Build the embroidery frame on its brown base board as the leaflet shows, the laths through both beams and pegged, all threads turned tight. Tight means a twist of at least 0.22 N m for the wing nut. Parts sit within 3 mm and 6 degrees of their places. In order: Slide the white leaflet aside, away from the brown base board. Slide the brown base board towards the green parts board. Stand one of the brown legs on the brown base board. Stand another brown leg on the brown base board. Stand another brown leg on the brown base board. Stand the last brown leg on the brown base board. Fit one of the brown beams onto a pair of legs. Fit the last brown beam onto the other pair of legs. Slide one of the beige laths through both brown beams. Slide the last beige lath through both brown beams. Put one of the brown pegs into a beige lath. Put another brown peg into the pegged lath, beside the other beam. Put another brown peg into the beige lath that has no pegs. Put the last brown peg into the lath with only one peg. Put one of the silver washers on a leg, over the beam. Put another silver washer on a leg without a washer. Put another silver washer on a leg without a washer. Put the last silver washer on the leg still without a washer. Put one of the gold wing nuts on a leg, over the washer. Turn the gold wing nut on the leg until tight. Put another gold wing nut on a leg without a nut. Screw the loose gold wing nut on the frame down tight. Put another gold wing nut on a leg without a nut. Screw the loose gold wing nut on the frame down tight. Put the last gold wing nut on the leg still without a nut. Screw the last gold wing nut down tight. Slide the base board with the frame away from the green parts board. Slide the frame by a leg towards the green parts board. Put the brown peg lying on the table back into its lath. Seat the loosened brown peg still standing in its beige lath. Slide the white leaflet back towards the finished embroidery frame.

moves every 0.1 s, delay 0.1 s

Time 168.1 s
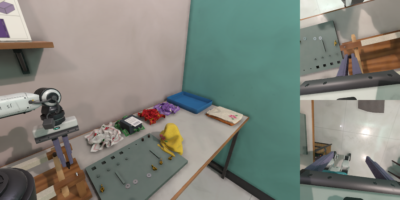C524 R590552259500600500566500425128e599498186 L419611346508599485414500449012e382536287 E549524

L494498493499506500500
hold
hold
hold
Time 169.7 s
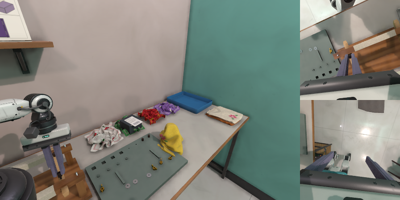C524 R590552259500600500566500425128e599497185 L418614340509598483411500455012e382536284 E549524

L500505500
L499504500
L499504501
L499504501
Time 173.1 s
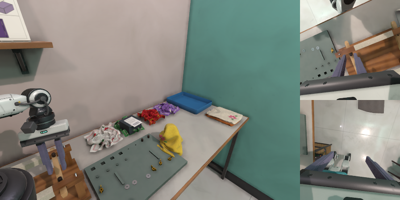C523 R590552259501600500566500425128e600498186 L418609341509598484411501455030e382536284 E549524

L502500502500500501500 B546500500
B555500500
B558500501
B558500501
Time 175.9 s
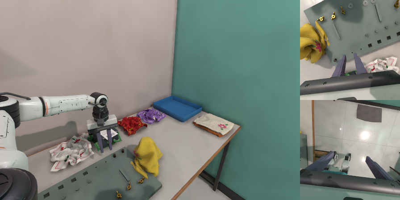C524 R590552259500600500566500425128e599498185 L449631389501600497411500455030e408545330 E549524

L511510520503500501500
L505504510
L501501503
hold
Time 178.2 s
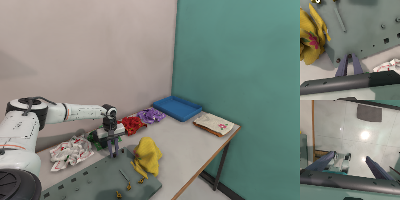C524 R590552259500600500566500425128e599498185 L452646394500600500411500455013e415549336 E549524

hold
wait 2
L500493500
L500486500
L500481500
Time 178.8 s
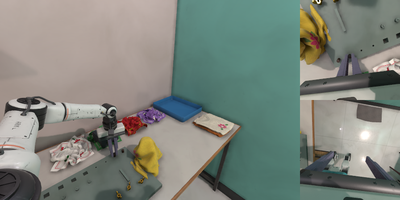C524 R590552259500600500566500425128e599498185 L452643394500600500411500455012e415549335 E549524

L499478498
L494472491
L489466482
L484465474
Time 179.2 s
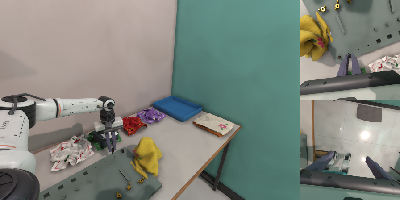C524 R590552259500600500566500425128e599497185 L451633391500600500411500455012e411546332 E549524

L482467468e470492473
L481469466
L479471464
L478472463
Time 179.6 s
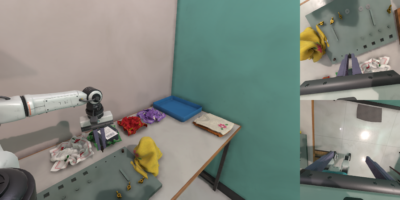C524 R590552259500600500566500425128e599497185 L443618378500600501411500455012e398542320 E549524

L479473463
L479474464e481497465
L480476467
L485482475
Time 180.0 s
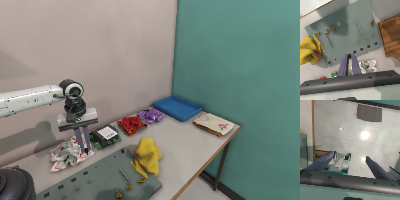C524 R590552259500600500566500425128e599497185 L432605360500600501411500455012e386539300 E549524

L491489484
L496495492
hold
hold
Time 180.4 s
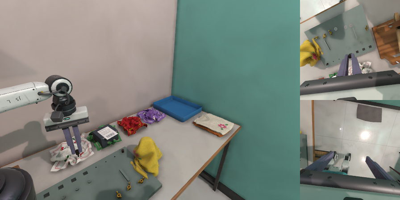C524 R590552259500600500566500425128e599497185 L430602356500600500411500455012e384538296 E549524

hold
B498500500
B492500500
B484500500
B476500500
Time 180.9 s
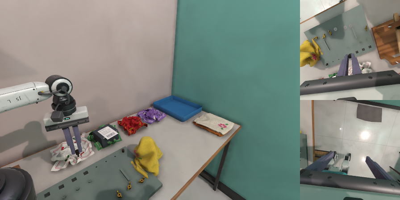C524 R590552259500600500566500425128e599497185 L429602355500600500411500455012e384538295 E549524

B468500500
B461500500
B454500500
B448500500
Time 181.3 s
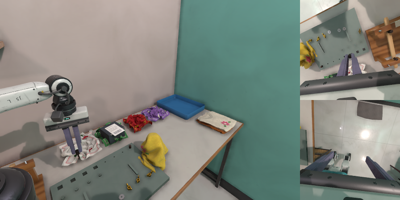C524 R590552259500600500566500425128e597497183 L429602356500600500411500455012e382538294 E549524

B443500500
B440500500
B436500500
B433500500
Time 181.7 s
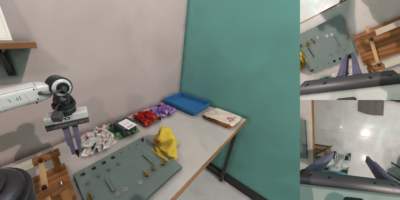C524 R590552259500600500566500425128e596497183 L430602356500600500411500455012e382538293 E549524

B432500500
B431500500
B432500500
B433500500
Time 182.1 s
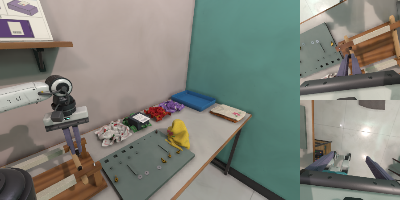C524 R590552259500600500566500425128e599497185 L430602356500600500411500455012e384538296 E549524

B436500501
B439500501
B443500500
B448500500
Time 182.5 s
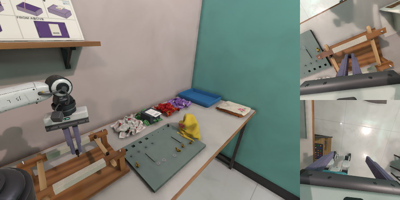C524 R590552259500600500566500425128e597497183 L430602356500600500411500455012e382538294 E549524

B454500500
B460500500
B467500500
B475500500
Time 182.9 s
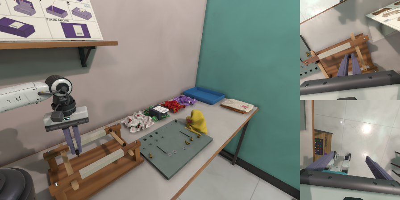C524 R590552259500600500566500425128e599497186 L430602356500600500411500455012e385538296 E549524

B484500500
B492500500
hold
hold
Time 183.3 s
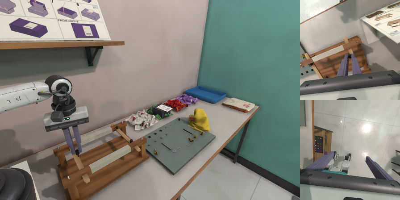C524 R590552259500600500566500425128e599497185 L430602356500600500411500455012e385538296 E549524

hold
hold
hold
L500509500
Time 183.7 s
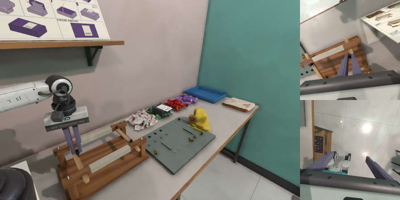C524 R590552259500600500566500425128e599497185 L430602356500600500411500455012e385538296 E549524

L500517500
L499519500
L499516500
L500509500
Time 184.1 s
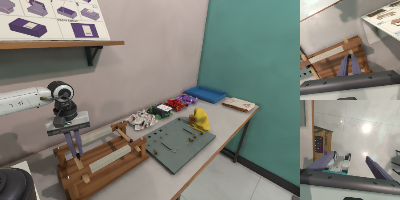C524 R590552259500600500566500425128e599497185 L429608356500600500411500455012e385538296 E549524

hold
hold
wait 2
L500501499
L501503498
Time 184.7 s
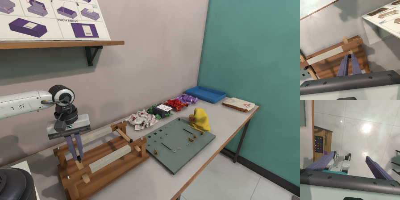C524 R590552259500600500566500425128e599497185 L429610356500600500411500455012e384538296 E549524

L501504498
L501504498
L502505497
L502505497
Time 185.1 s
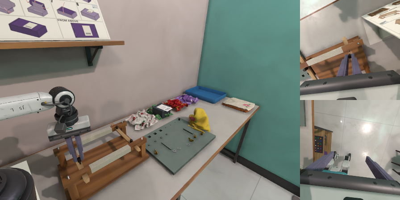C524 R590552259500600500566500425128e599497185 L430612355500600500411500455012e384538295 E549524

L501504497
L501504498500501500500
L501505499
L501505499
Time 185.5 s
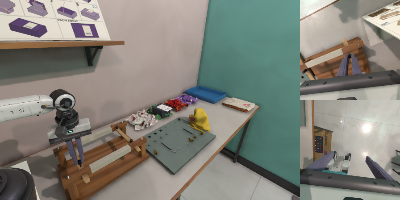C524 R590552259500600500566500425128e599497185 L431614354500600500410500456012e384537295 E549524

L501505499
L500505499
L500505500
L500504501e500503501
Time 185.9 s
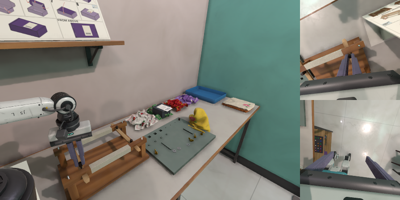C524 R590552259500600500566500425128e599497185 L431616353500600500410500456012e384537295 E549524

L500504501e500503501
L499504500e500502500
L499504500
L500505500
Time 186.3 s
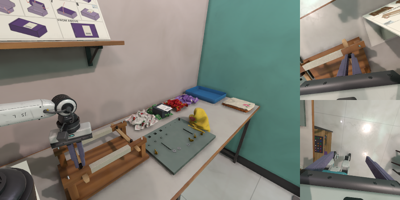C524 R590552259500600500566500425128e599497185 L431618353500600500410500456012e384538295 E549524

L500505500
L500505500
L500504500
L500502500
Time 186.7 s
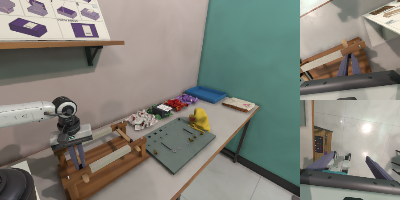C524 R590552259500600500566500425128e599497185 L431620353500600500410500456012e384538296 E549524

hold
hold
L500501500500500500512
hold
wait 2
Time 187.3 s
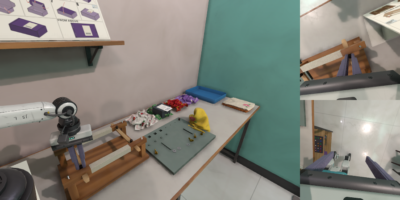C524 R590552259500600500566500425128e599497185 L431620353500600500410500456012e384538296 E549524

hold
hold
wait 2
L500495500
L500489500500500500506
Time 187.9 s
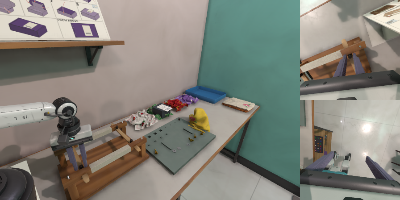C524 R590552259500600500566500425128e599497185 L431619353500600500410500456024e384538296 E549524

L500483500
L500480500
L500482500
L500487500
